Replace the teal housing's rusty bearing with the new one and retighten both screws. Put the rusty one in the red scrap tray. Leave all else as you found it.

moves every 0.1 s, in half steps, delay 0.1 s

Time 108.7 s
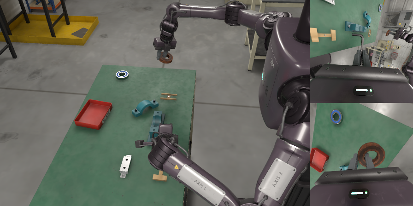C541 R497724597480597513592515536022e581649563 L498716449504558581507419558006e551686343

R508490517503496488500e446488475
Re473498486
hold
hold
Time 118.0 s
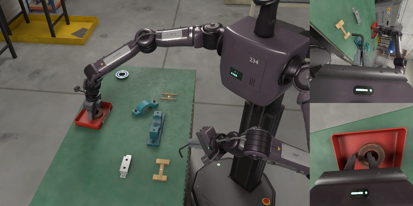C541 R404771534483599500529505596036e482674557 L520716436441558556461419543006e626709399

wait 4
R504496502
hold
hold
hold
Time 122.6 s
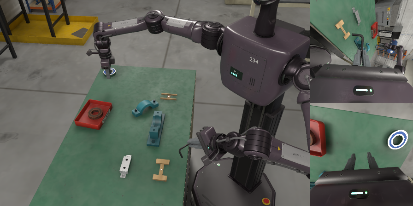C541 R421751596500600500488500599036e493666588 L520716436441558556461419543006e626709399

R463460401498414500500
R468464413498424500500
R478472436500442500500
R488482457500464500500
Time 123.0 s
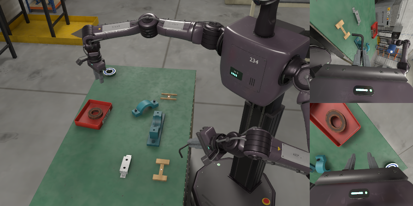C541 R412743575500600500432501573036e485663572 L520716436441558556461419543006e626709399

R498490480500482500500e489496471
Re497496492
hold
hold
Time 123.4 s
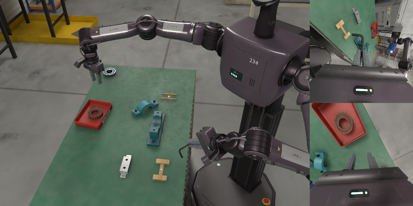C541 R410741571501600500423501564036e484661566 L520716436441558556461419543006e626710399

hold
hold
R508498497
hold
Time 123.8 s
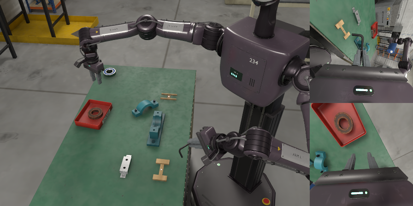C541 R410741571501600500424501564036e484661566 L520716436441558556461419543006e626710399

R508498501
hold
hold
hold
B498498500
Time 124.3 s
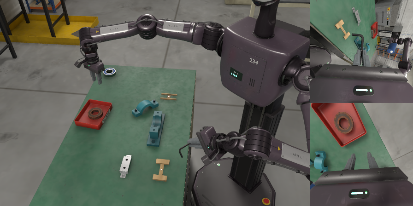C541 R411741571501600500424501565036e484661567 L520716436441558556461419543006e626710399

B491492500
B481484500
B472476501
B464469501
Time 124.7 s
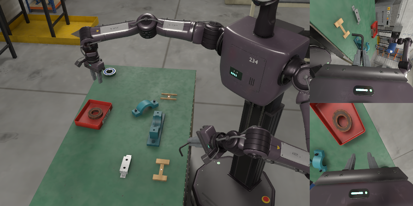C541 R411741575501600501423500564036e485661572 L521716439441558557461418543006e627710404

B458464501
B455461501
B454460501
B455461501
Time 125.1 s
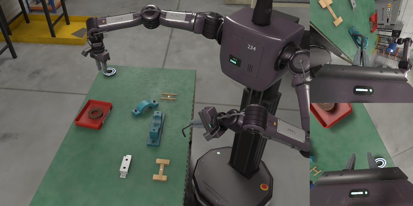C541 R415741599501600500423501564036e489661595 L526716464441558556461419543006e631710428

B458464501
B463468501
B470474500
B479481500
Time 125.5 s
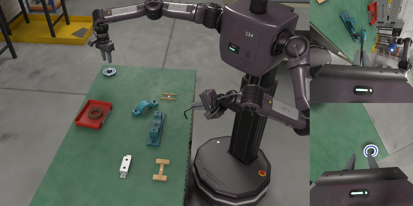C541 R419741624501600500423501564036e492661619 L530716489441558556461419543006e635710453

B488489500
hold
hold
hold
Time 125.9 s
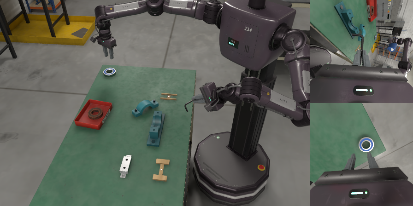C541 R420741632501600500423501564036e493661627 L531716497441558556461419543006e637710461

hold
hold
hold
hold
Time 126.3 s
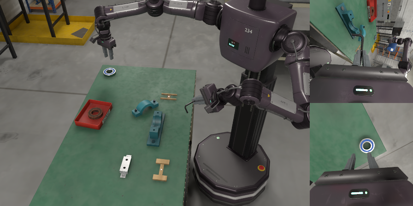C541 R420741631501600500423501564036e493661627 L531716496441558556461419543006e636710460

hold
hold
hold
hold
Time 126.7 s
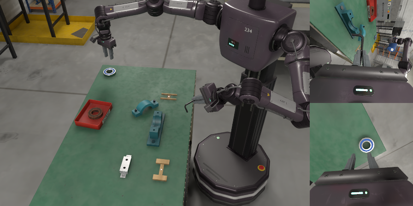C541 R420741631501600500423501564036e493661627 L531716497441558556461419543006e636710461

R506496501e497506490 L504496502e492504499
Re497512490 Le488508495
Re497516488 Le485514493
Re497518488 Le483516491
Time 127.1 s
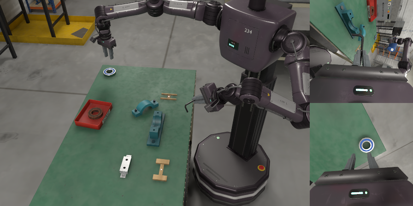C541 R420741631501600500423501564036e493662627 L531716497441558556461419543006e636711460

Re499518488 Le481520492
Re499514488 Le479520492
Re501514488 Le483516489
Re501514488 Le487512487
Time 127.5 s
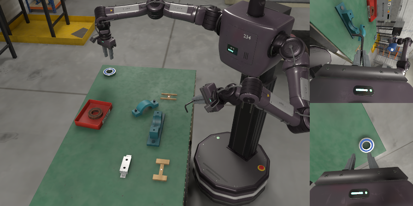C541 R420741631501600500423501564036e494665627 L531716497441558556461419543006e633715459

Re499514486 Le489508487
R506498499e499514488 L502500500e491506491
R506500499e499510494 Le493504495
Re500506498
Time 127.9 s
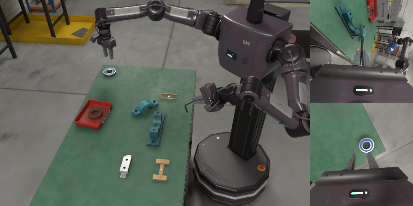C541 R420741631500600500423500564036e494667626 L531716497441558556461419543006e631718456

hold
hold
R508510499 L504500500
R508524499
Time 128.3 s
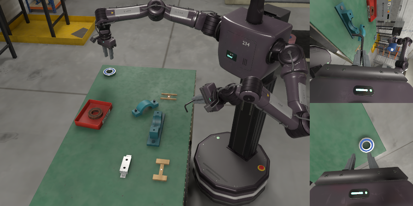C541 R420742631500600500423500564036e495668626 L531716497441558556461419543006e631718456

R508540499500500502500
R508552499
R508560503
R508562501
